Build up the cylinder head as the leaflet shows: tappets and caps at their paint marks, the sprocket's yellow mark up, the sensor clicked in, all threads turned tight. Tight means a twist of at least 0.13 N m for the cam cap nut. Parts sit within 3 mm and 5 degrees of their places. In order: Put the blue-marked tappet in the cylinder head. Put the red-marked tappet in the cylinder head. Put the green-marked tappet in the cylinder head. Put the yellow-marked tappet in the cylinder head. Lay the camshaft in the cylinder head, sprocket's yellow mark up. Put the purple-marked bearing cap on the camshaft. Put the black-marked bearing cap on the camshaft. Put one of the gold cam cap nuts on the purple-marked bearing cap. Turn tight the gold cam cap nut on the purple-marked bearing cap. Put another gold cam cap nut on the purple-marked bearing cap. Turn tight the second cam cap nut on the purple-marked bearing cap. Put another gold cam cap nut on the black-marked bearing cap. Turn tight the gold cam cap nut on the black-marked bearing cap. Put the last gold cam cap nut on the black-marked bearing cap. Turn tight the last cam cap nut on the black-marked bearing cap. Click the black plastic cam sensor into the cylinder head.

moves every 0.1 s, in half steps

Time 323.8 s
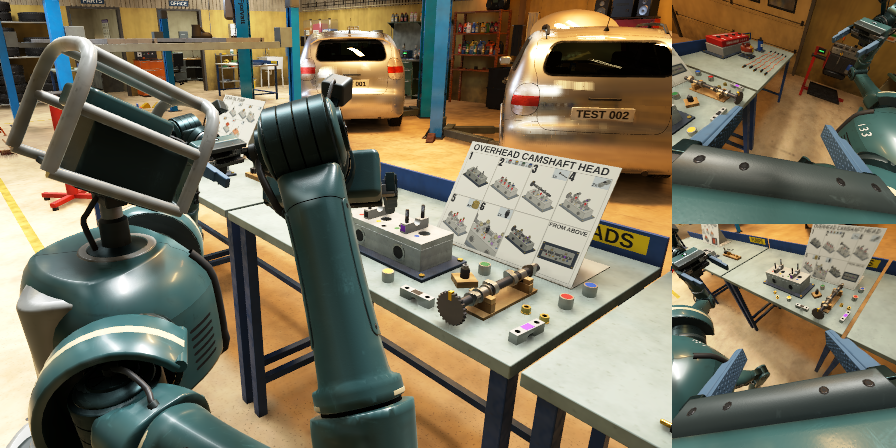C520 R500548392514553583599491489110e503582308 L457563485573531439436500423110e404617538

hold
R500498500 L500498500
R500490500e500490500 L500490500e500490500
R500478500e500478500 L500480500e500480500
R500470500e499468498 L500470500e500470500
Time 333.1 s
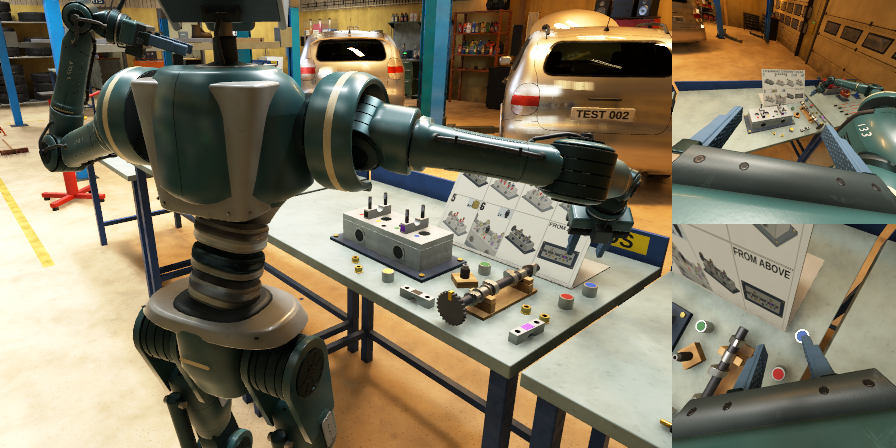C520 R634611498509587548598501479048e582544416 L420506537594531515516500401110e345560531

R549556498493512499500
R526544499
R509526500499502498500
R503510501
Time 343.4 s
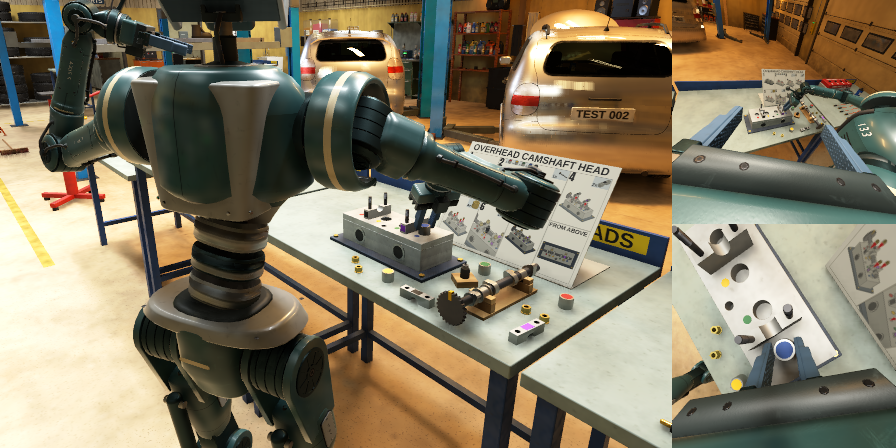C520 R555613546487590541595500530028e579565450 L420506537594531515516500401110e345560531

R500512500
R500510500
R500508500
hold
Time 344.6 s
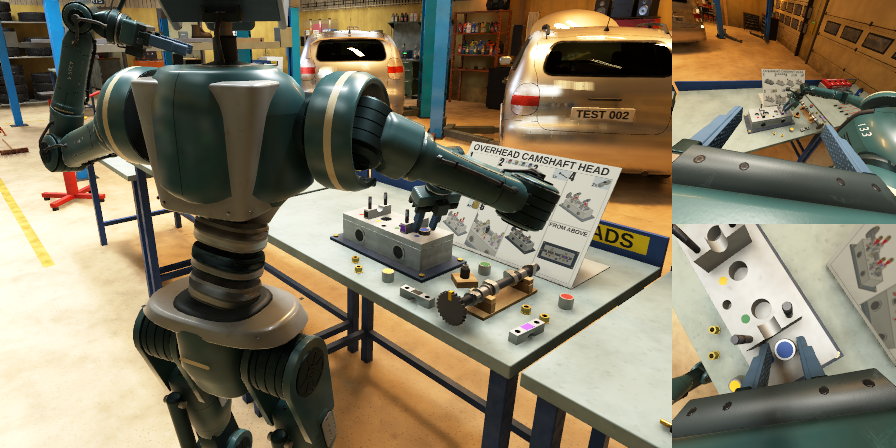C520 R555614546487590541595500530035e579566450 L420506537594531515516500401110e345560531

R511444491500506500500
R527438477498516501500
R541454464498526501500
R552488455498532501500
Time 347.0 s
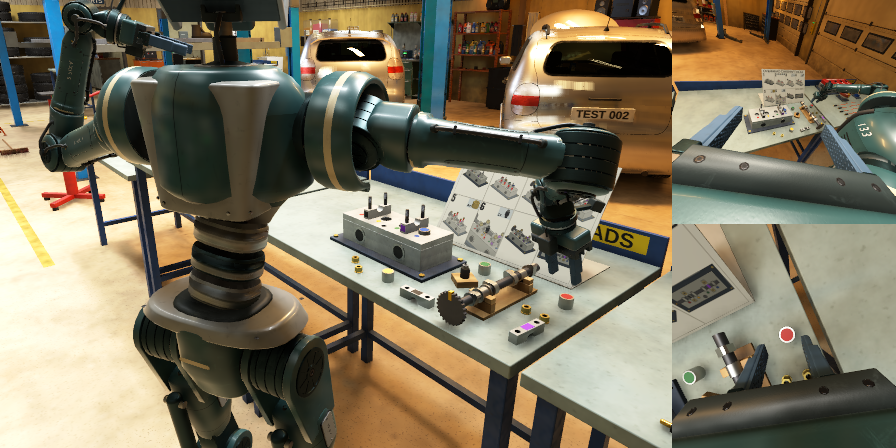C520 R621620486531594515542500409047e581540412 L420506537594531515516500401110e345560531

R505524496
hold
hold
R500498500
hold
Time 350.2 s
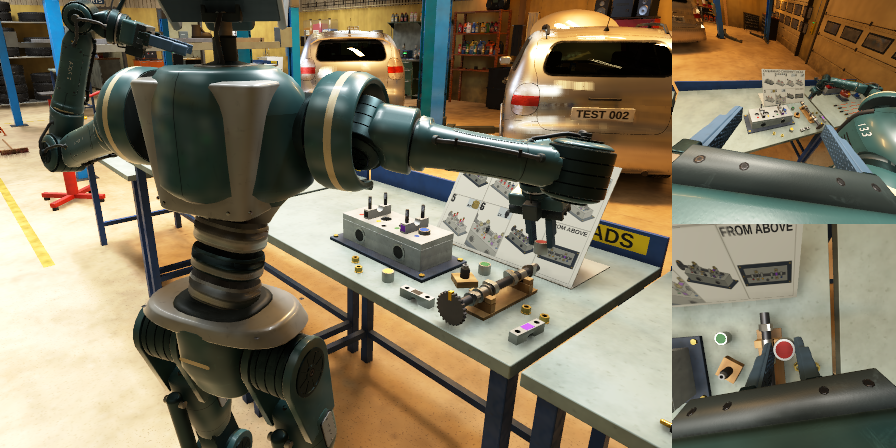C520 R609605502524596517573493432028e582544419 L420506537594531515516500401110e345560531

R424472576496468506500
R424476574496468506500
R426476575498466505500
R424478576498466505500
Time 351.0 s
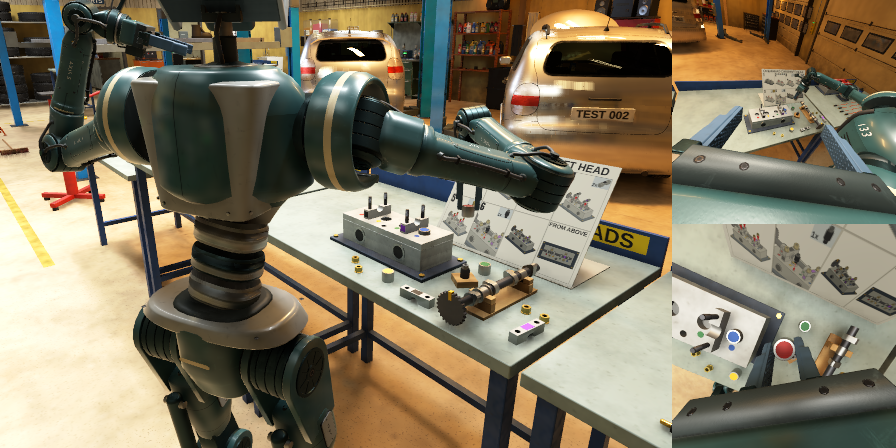C520 R578596533508597521596498473028e582557450 L420506537594531515516500401110e345560531

R424488576502466505500
R424490576502466505500
R423492577503468503500
R423494577503468503500
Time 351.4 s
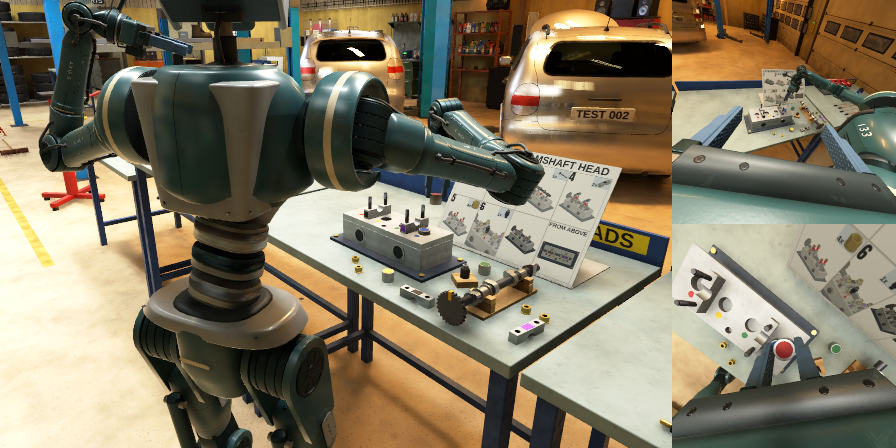C520 R559594551498597523600501501028e577559468 L420506537594531515516500401110e345560531

R423496577506468504500
R423498577506468504500
R424498576506468504500
R424498576508468503500
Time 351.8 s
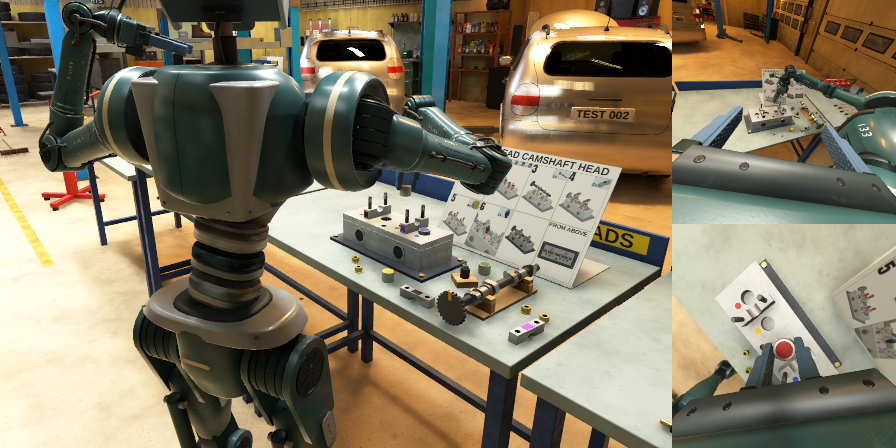C520 R543593568490596525597504525028e567559484 L420506537594531515516500401110e345560531

R423500577508468503500
R424508576508468503500
R433522570510468502500
R455544547508472499500
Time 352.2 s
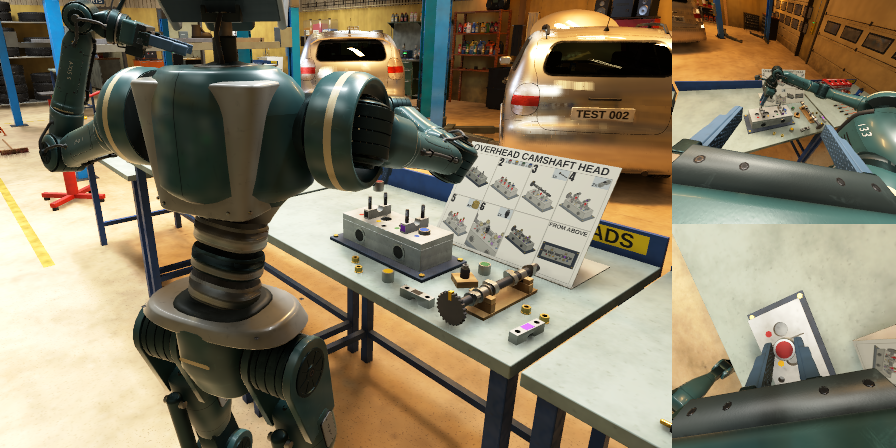C520 R526596584481594527587504548028e555558498 L420506537594531515516500401110e345560531

R479564522507478497500
R494560507505484498500
R501540502503488497500
R500520500
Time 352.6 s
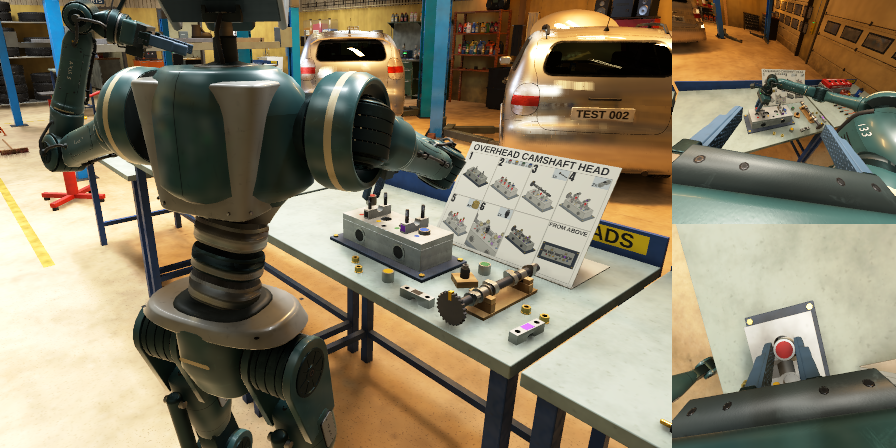C520 R523606587480594528581500559028e551562499 L420506537594531515516500401110e345560531

hold
hold
hold
R501502497
R499506498
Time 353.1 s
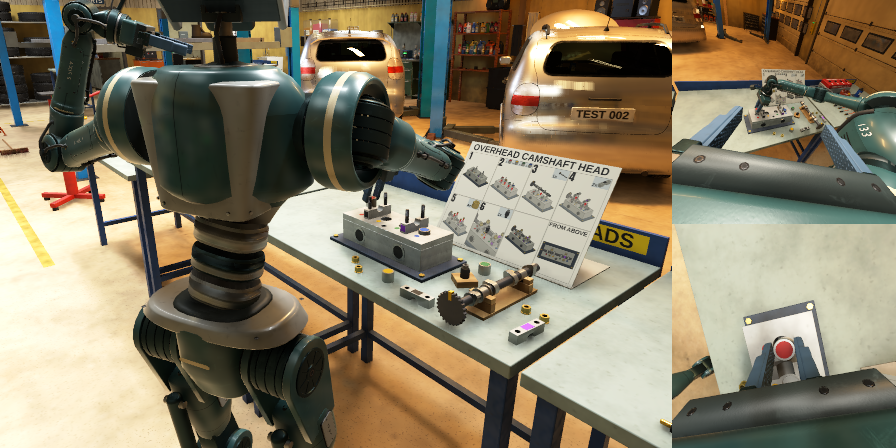C520 R523608587480594527580499560028e551562499 L420506537594531515516500401110e345560531

R497510499
R497510497
R497510497498500501500
R497510497
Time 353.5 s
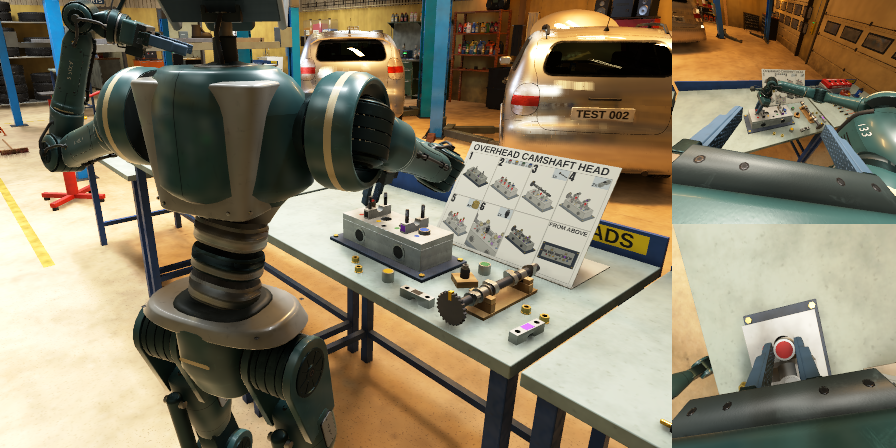C520 R523610587480594527580500560028e551563499 L420506537594531515516500401110e345560531

R495512498
R497510499501500502500
R497510499
R500510500
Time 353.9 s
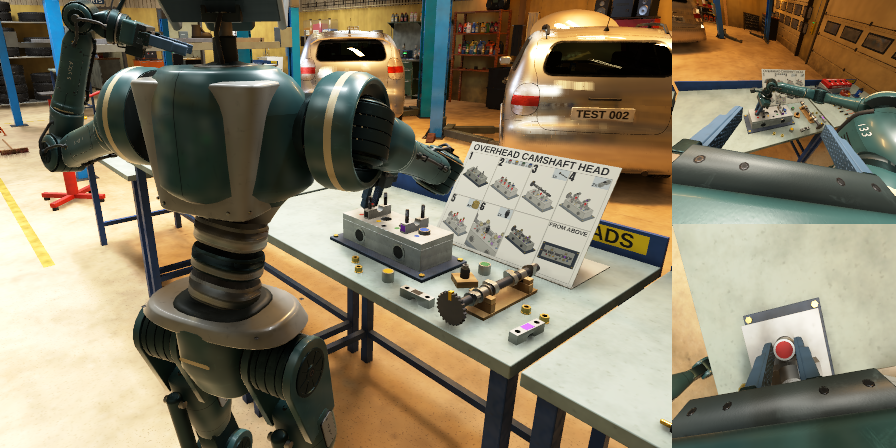C520 R522613586479594527580501560028e550564498 L420506537594531515516500401110e345560531

R500512500
R500512500
R500512500
R500510500
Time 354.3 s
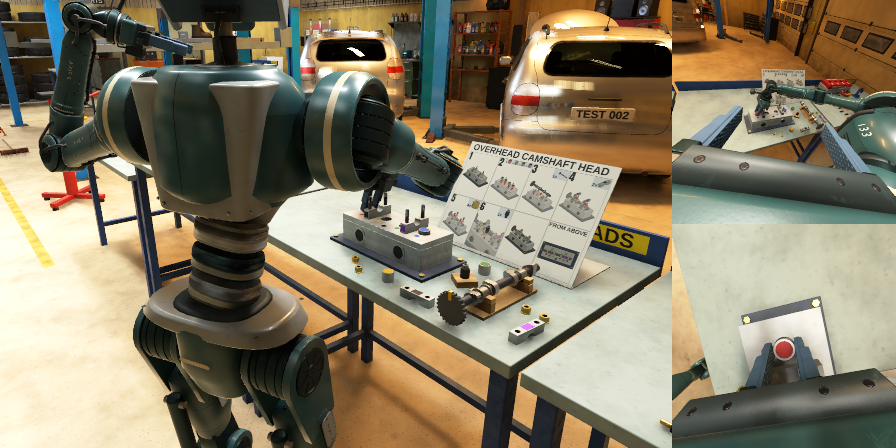C520 R522615586479594527580501560028e550565498 L420506537594531515516500401110e345560531

hold
hold
R500500500500500500510
R500500500500500500508
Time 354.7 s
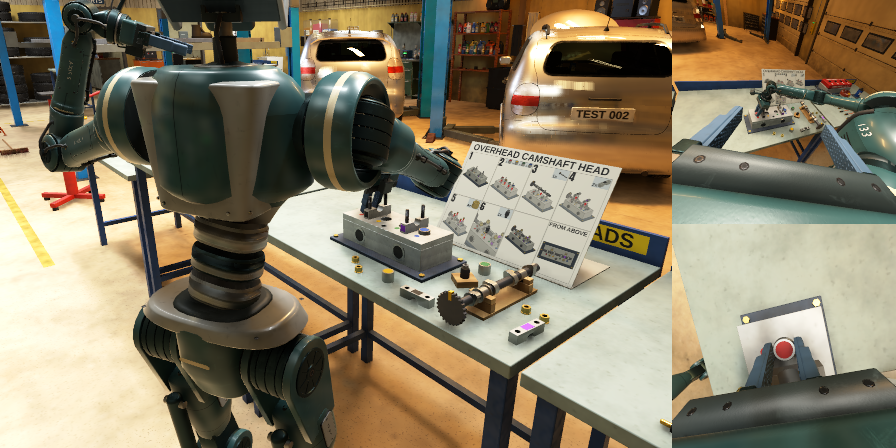C520 R522616586479594527580501560030e550565498 L420506537594531515516500401110e345560531

hold
hold
hold
R500484500
R500462500500500500512
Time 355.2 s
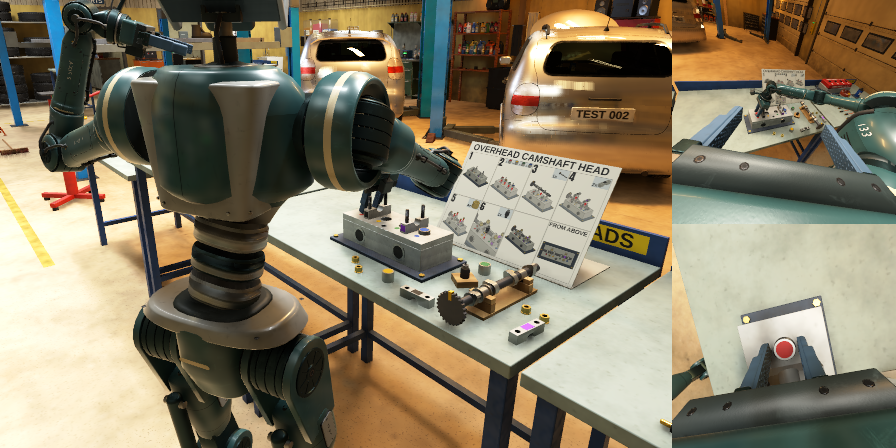C520 R522615586479594527580501560036e550565498 L420506537594531515516500401110e345560531

R503434497500502500500
R507410492500504500500
R525416478500514500500
R546442457498528501500
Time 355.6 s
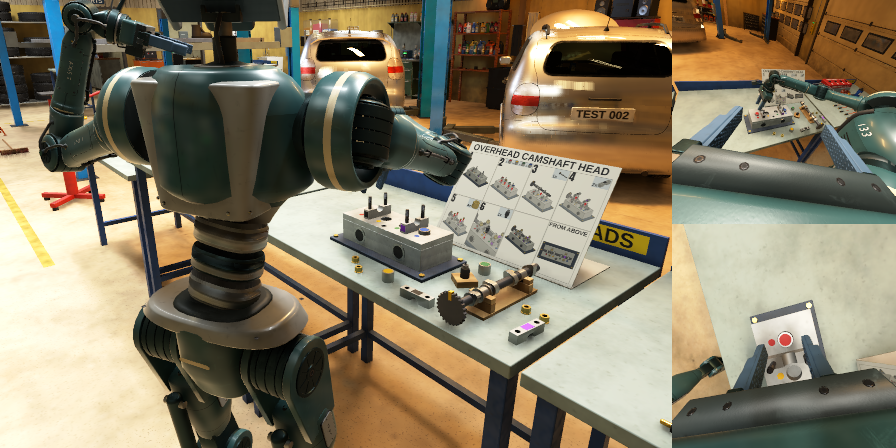C520 R524598584480594528583500556048e555559497 L420506537594531515516500401110e345560531

R566470442498536501500
R572486435500536500500e556512435
R573498434500536500500
R575504433498536501500
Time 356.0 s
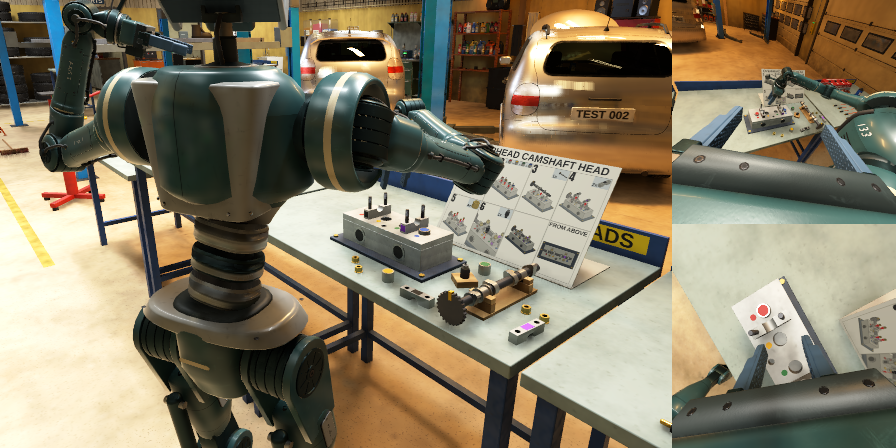C520 R540594571489594533595500532048e568560483 L420506537594531515516500401110e345560531

R575508433498536501500
R577512432500538500500
R577518432500538500500
R575522433498536501500
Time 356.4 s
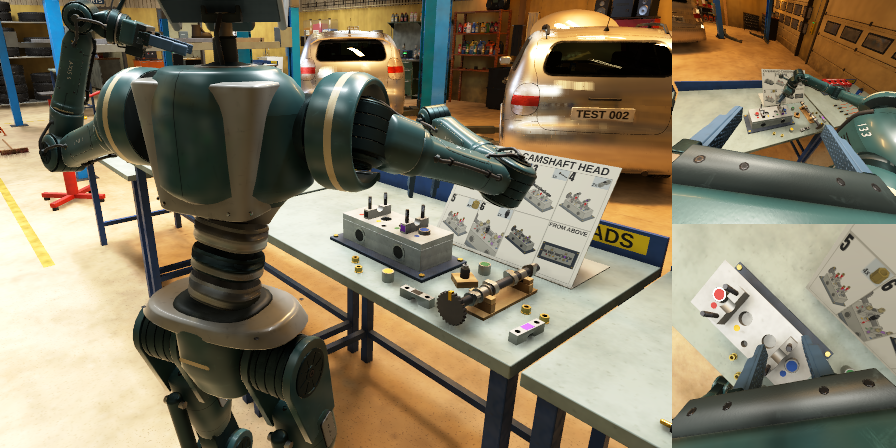C520 R556596556498594535600500504048e576561466 L420506537594531515516500401110e345560531

R574524436498536501500
R572528437500536500500
R571532438500536500500
R570536440499536498500
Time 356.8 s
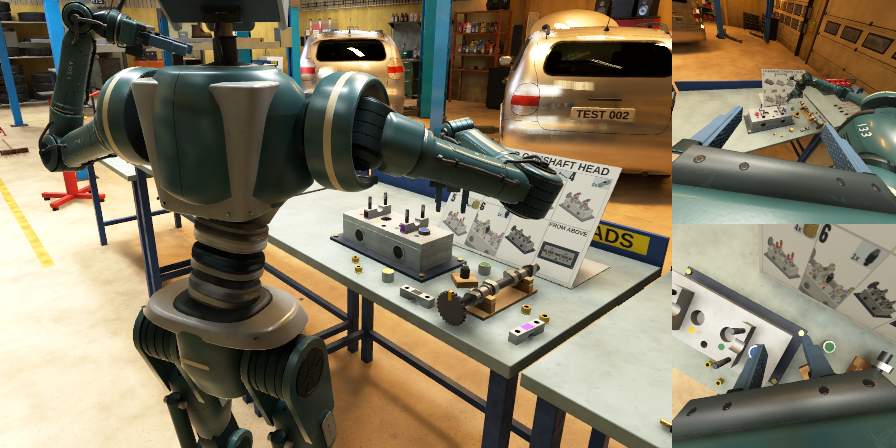C520 R571601544506594534598501480048e581561450 L420506537594531515516500401110e345560531

R567542444499538498500
R564548447500536500500
R554556454500534500500
R543562465500532500500
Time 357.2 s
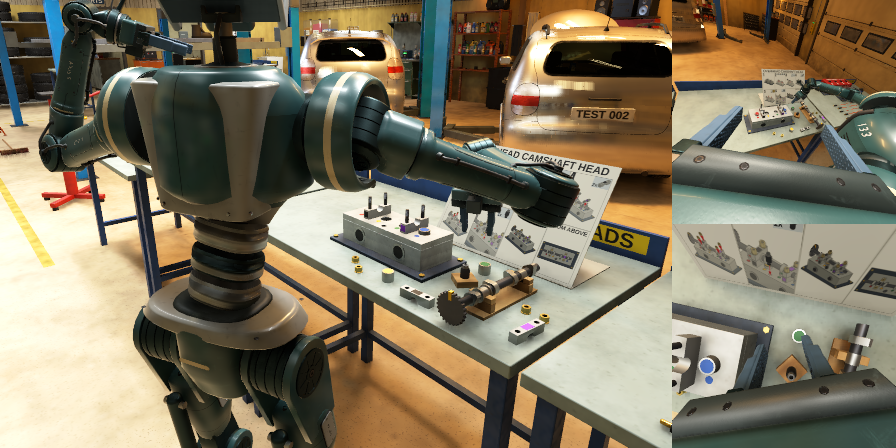C520 R586613531517594530587500451048e581560439 L420506537594531515516500401110e345560531

R528556479498522501500
R511544491498510501500
R501528497
hold
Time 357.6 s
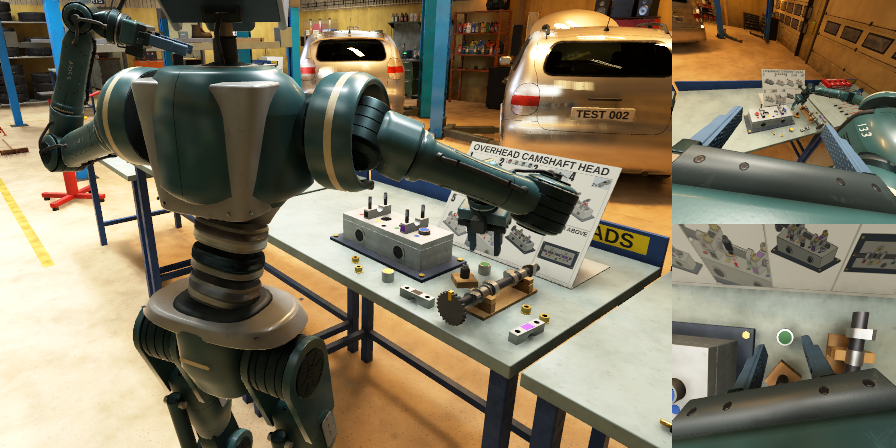C520 R590623528519594527581500442048e580563438 L420506537594531515516500401110e345560531

R500502500
hold
hold
R502508504
R506522508502500499500
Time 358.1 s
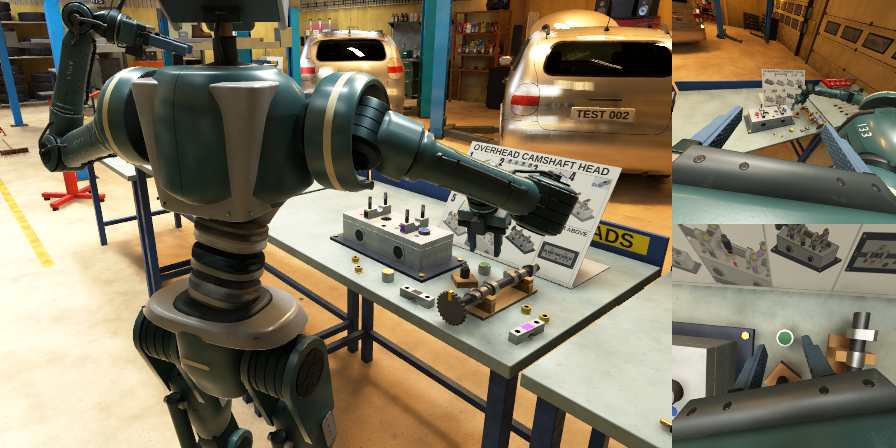C520 R590623528519594528582500442048e580563438 L420506537594531515516500401110e345560531

R507534510
R507538510500502500500
R506534508
R503528503
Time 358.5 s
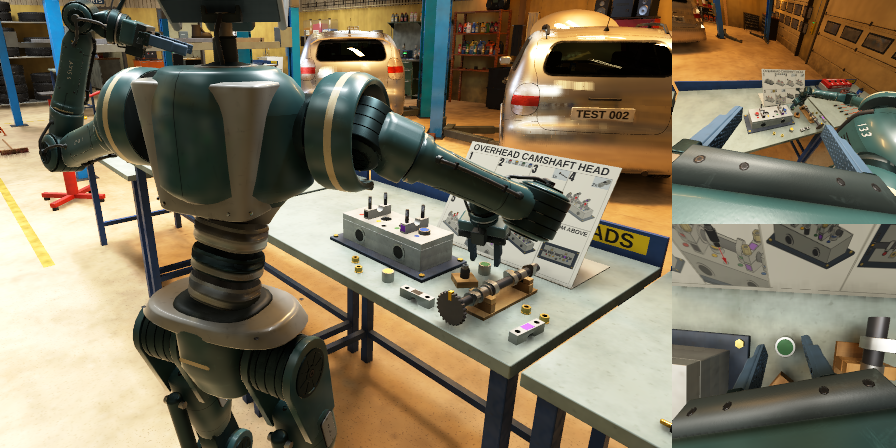C520 R591631530520594528581500441048e579567440 L420506537594531515516500401110e345560531

R500518500
hold
hold
R502500499502500499470
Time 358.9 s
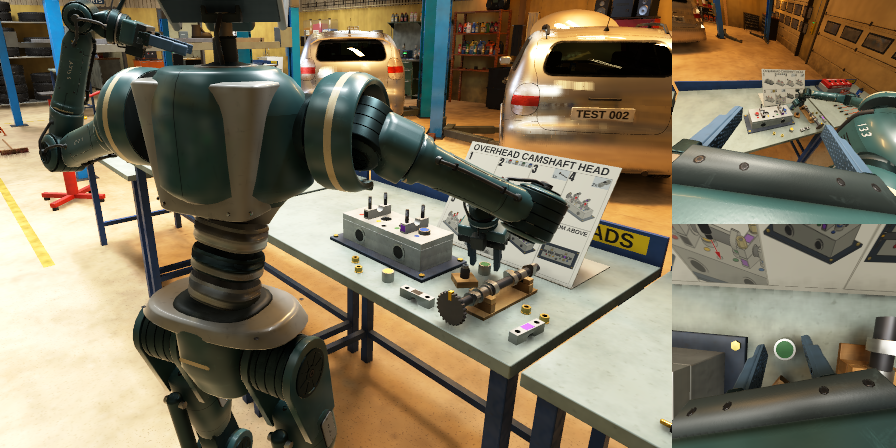C520 R591633530520594528581500441048e578568441 L420506537594531515516500401110e345560531

hold
R500500500
hold
hold
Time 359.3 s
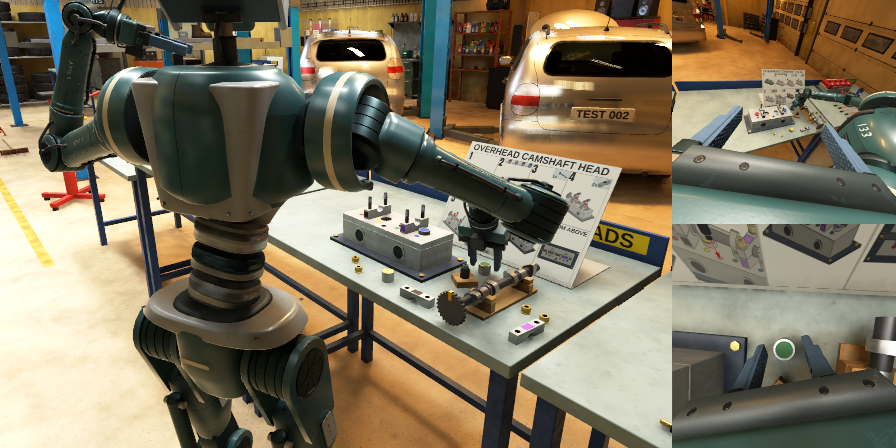C520 R592633530520594528581500441048e578568440 L420506537594531515516500401110e345560531

hold
hold
hold
hold
hold
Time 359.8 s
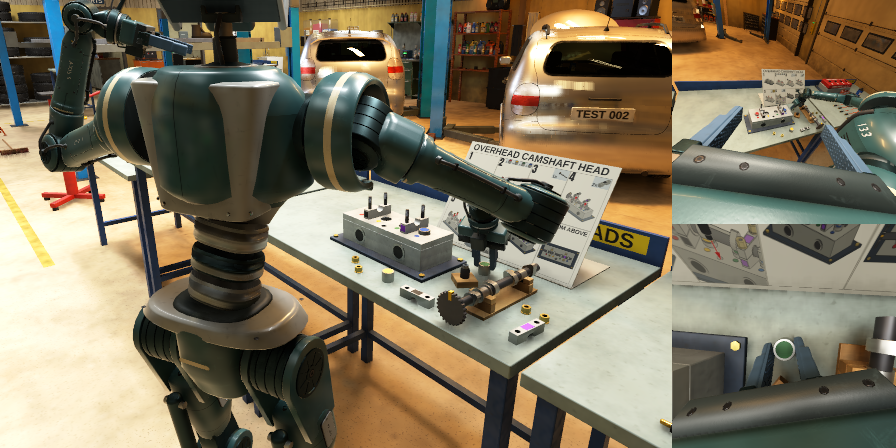C520 R591633530520594528581500441028e578568440 L420506537594531515516500401110e345560531

R498476501500498500500
R495452502500494500500
R484440507500482500500
R472442510498470501500
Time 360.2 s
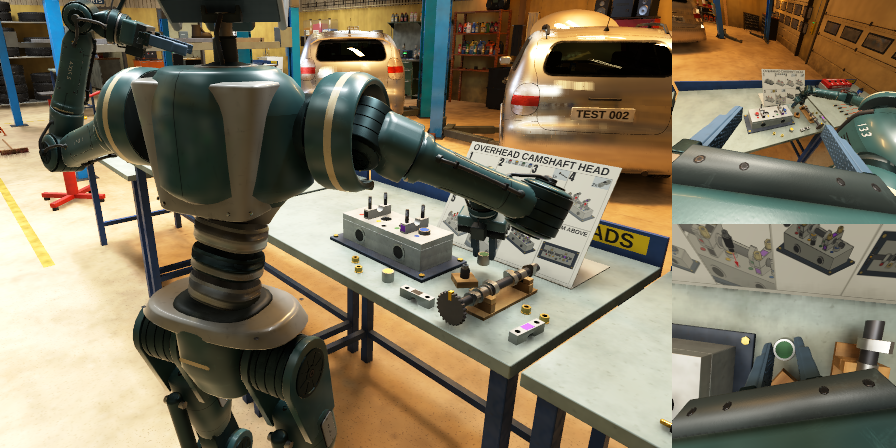C520 R590625531518594530585500447028e580565440 L420506537594531515516500401110e345560531

R462448513498464501500
R456452515500462500500
R453454517500462500500
R451456518500464500500
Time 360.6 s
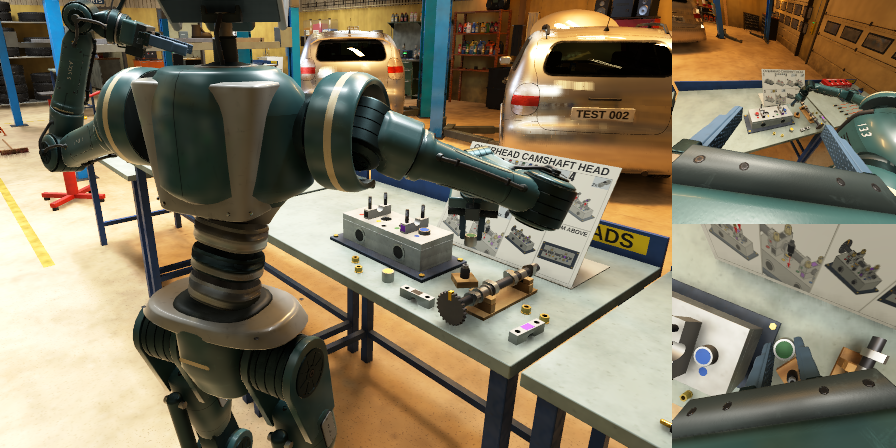C520 R582616534511594533595500469028e581562441 L420506537594531515516500401110e345560531

R449458519500464500500
R450458520500464500500
R446458522500462500500
R446462522498462501500
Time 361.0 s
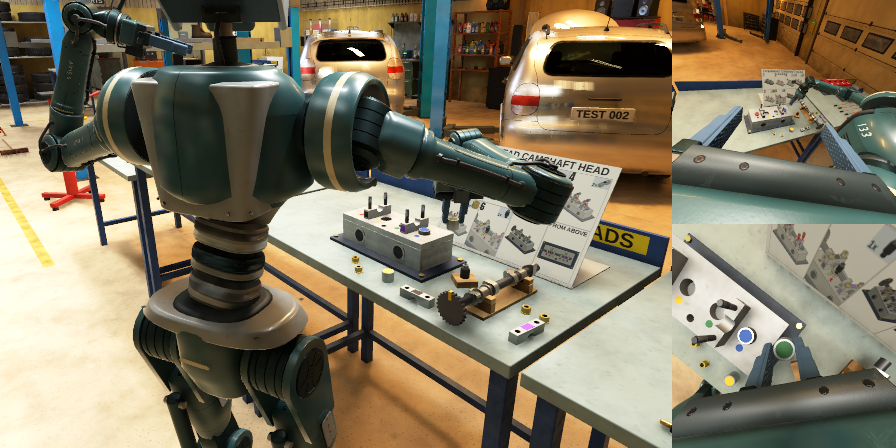C520 R569605539500594534600500500028e581561446 L420506537594531515516500401110e345560531

R445464525498464501500
R444466527500464500500
R445468529500464500500
R446470531500464500500
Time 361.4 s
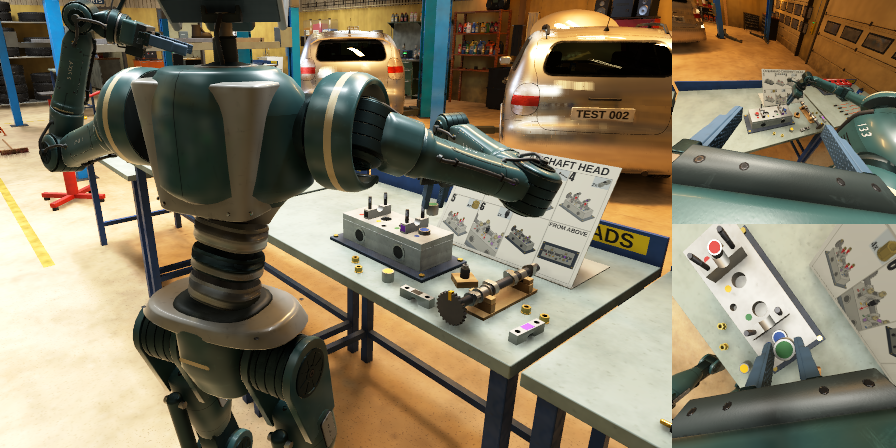C520 R559598544492594533597500524028e580560455 L420506537594531515516500401110e345560531

R448474536500462500500
R449480543500462500500
R455492551500466500500
R463510554500470500500
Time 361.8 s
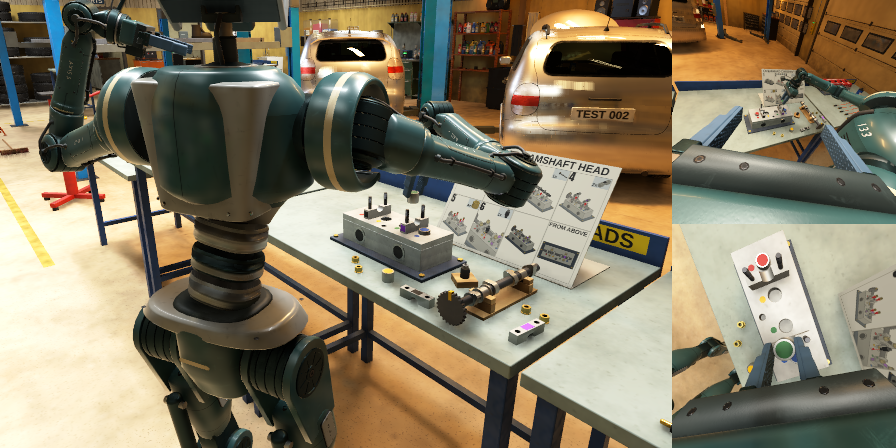C520 R546593554482594528585500553028e576560468 L420506537594531515516500401110e345560531

R477544537501480502500
R491568515
R499566503502498499500
R500544500
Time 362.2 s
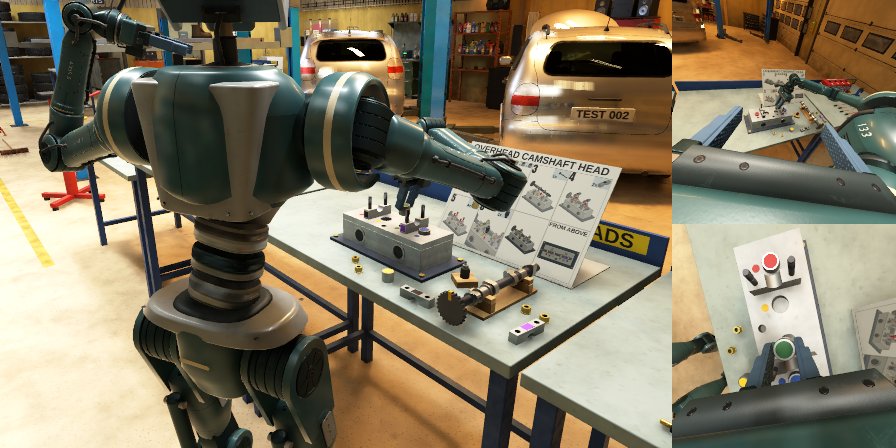C520 R543604558479594526580501560028e573565472 L420506537594531515516500401110e345560531

R500520500500500500500
hold
hold
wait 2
R500502500
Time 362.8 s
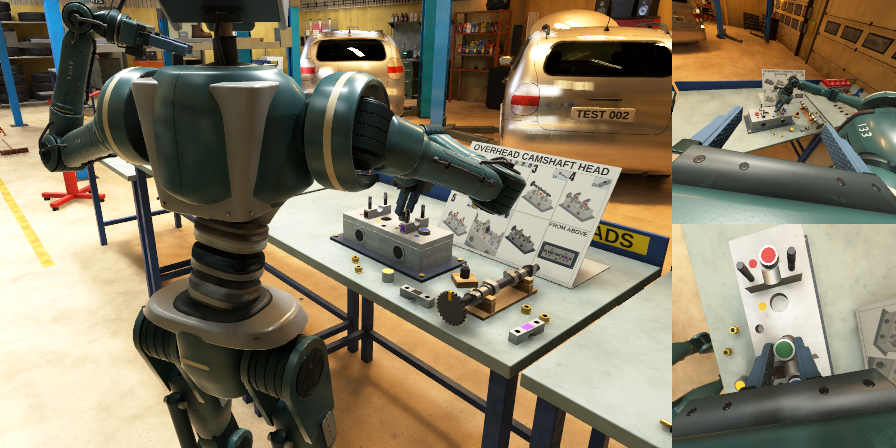C520 R543608559479594527580500561028e572566471 L420506537594531515516500401110e345560531

R501506502
R503512501
R503512501
R501512502
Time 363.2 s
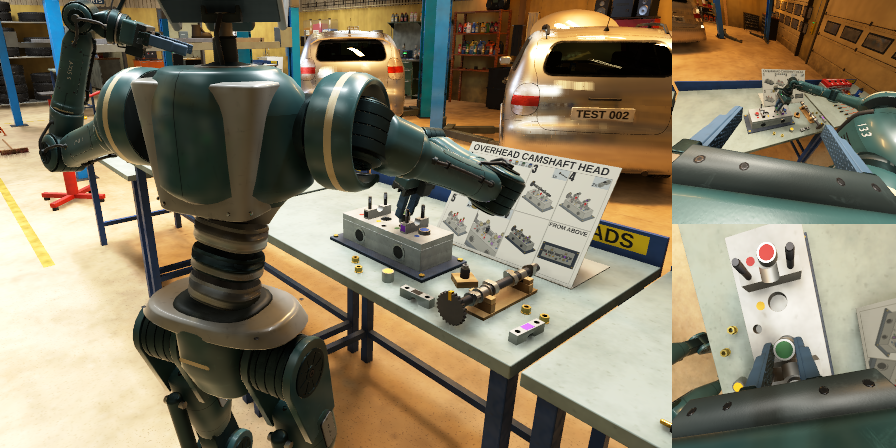C520 R544610559479594527580500561028e572566471 L420506537594531515516500401110e345560531

R501510502
R501510502501500502500
R503510501
R502510499
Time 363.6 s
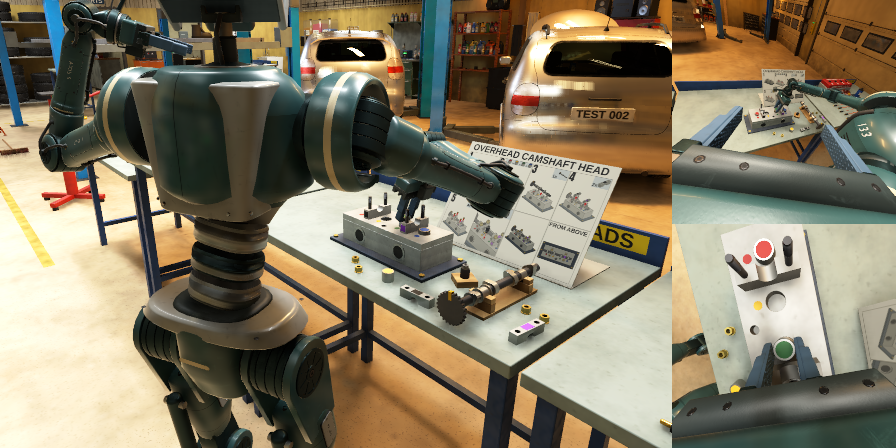C520 R544612559478594527580501561028e572567471 L420506537594531515516500401110e345560531

R500510500
R500512500
R500512500
R500510500
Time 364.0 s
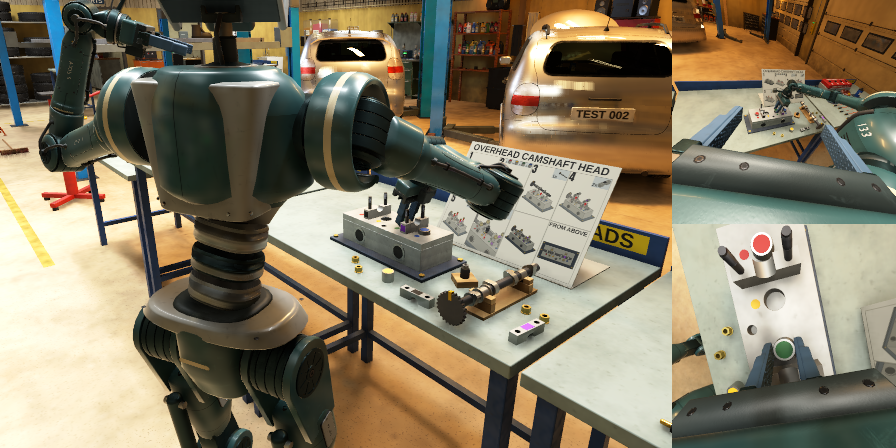C520 R544615559478594527580501561028e571568471 L420506537594531515516500401110e345560531

R500510500
hold
R500502500
hold
hold
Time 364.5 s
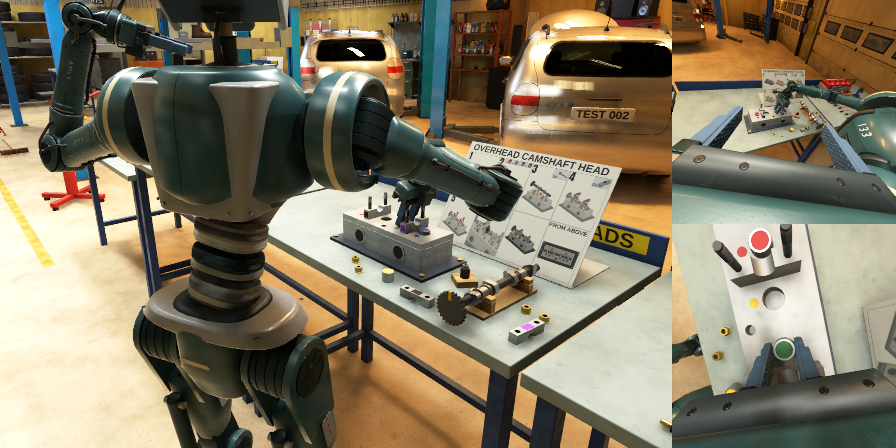C520 R544616559479594527580501561028e571569471 L420506537594531515516500401110e345560531

R500502500500500500510
R500502500500500500507
hold
hold
R500488500
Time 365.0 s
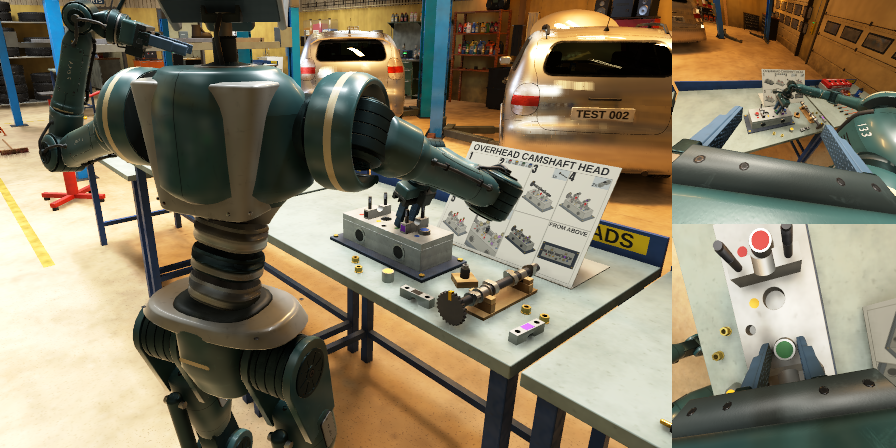C520 R544616559479594527580501561035e571569471 L420506537594531515516500401110e345560531

R500464500
R500438500500504500512
R500422500500508500500
R488426483500518500500
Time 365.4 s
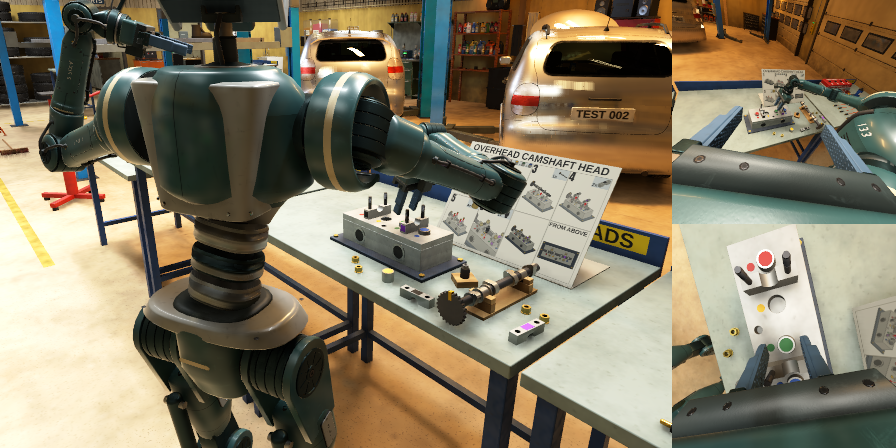C520 R544604559479594528581501558047e573564471 L420506537594531515516500401110e345560531

R472442453502530499500
R463468429502536499500
R461500414501536502500
R465528413499536503500
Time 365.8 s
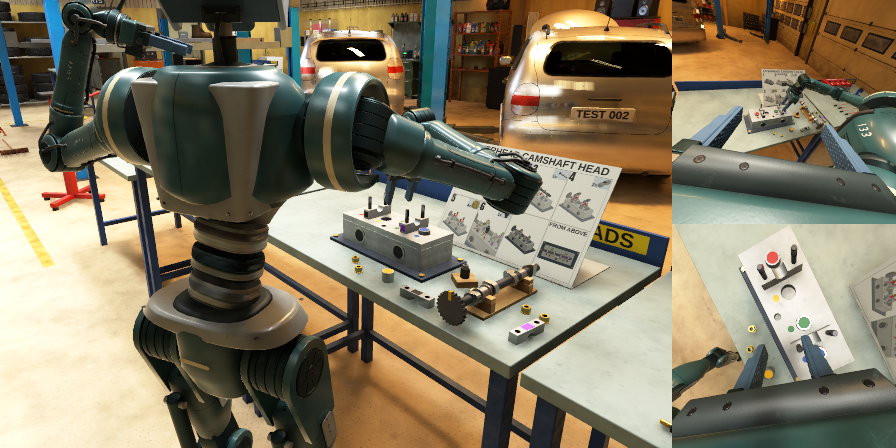C520 R537597546488593534593499537047e577563462 L420506537594531515516500401110e345560531

R471546416499538503500
R476558423501538502500
R480566426500538500500
R483568433500536500500
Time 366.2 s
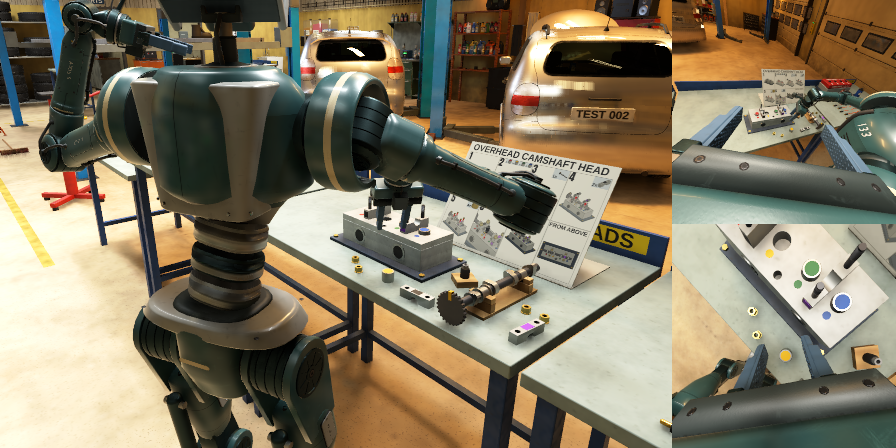C520 R532607531496593536599500512047e578568449 L420506537594531515516500401110e345560531

R487568442501532502500
R493560459501524502500
R495546478500512500500
R498530495
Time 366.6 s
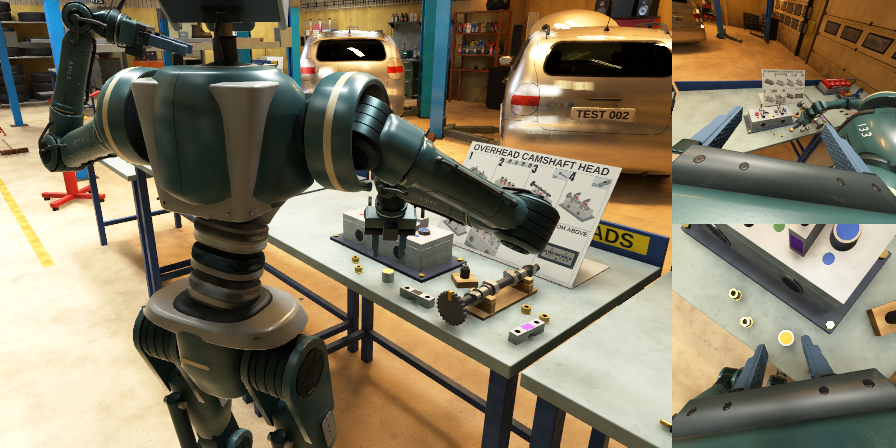C520 R530621520504593537600500491047e576573441 L420506537594531515516500401110e345560531

R500514500498502501500
hold
R500500500500500500500
hold
hold
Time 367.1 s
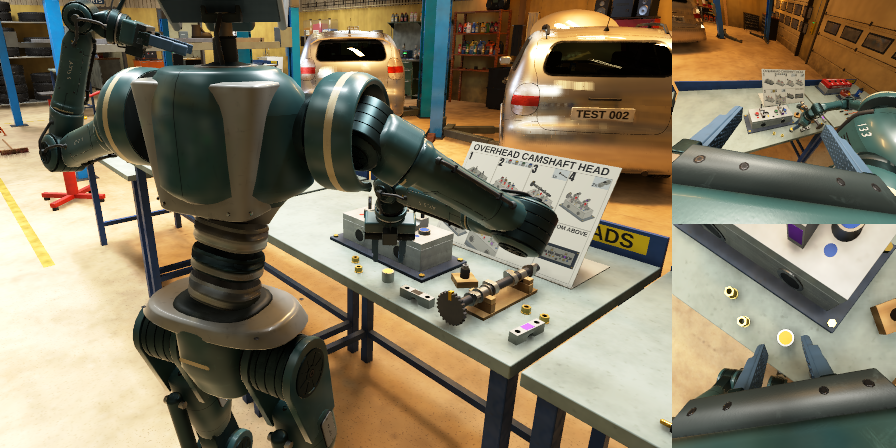C520 R530623519504593537599500490047e575573441 L420506537594531515516500401110e345560531

R501512506
R502528514
R502536514
R503536512
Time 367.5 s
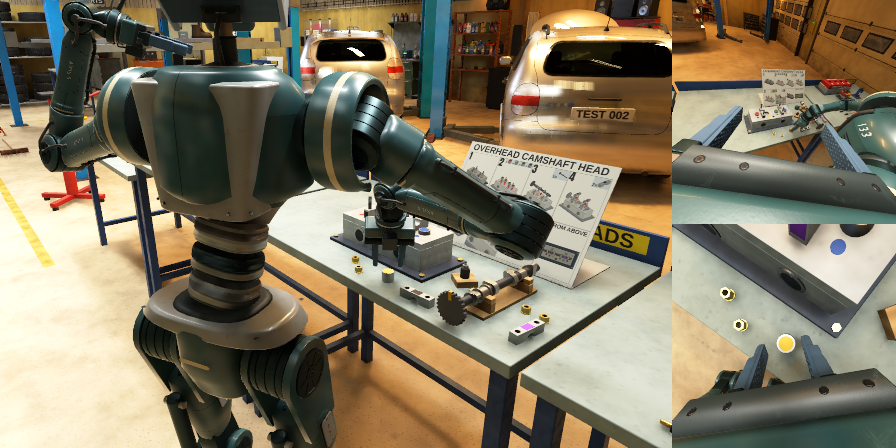C520 R530628522504593537600500490047e574576442 L420506537594531515516500401110e344560531

R502530505
R501524502
hold
R500504500
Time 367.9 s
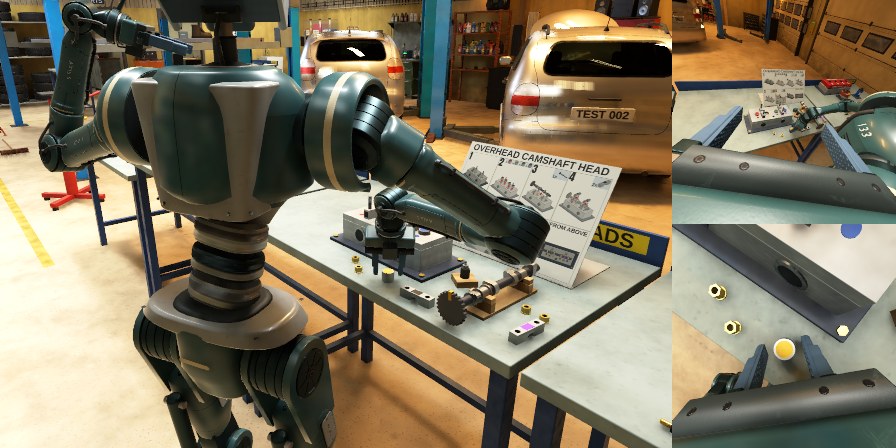C520 R531633522504593537600500490047e573577442 L420506537594531515516500401110e345560531

hold
R500500500500500500470
hold
hold
